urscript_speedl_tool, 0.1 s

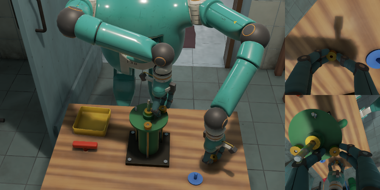R 62 850 864, 2 100 4, 48 -5 88, 34, tips 0 -26 145, 12 25 146, -12 25 146. L 252 1031 794, 11 99 12, -67 16 -72, 15, tips 0 16 144, 12 -16 146, -12 -16 146. Base. Camera 1049, 0 67 74, 100 1 0

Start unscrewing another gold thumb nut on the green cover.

speedl(in_tool([-0.005, 0.000, -0.021, -0.54, 0.00, 0.00]), a=5) # right
rq_move(217) # right
set_thumb([0.000, 0.057, 0.000]) # right
set_index([0.000, -0.060, 0.000]) # right
set_middle([0.000, -0.060, 0.000]) # right
speedl(in_tool([0.000, 0.000, 0.000, -0.06, 0.00, 0.00]), a=5) # left
rq_move(255) # left
set_thumb([0.000, 0.120, 0.065]) # left
set_index([0.000, -0.095, 0.045]) # left
set_middle([0.000, -0.105, 0.050]) # left
set_base([0.000, 0.000, 0.00])
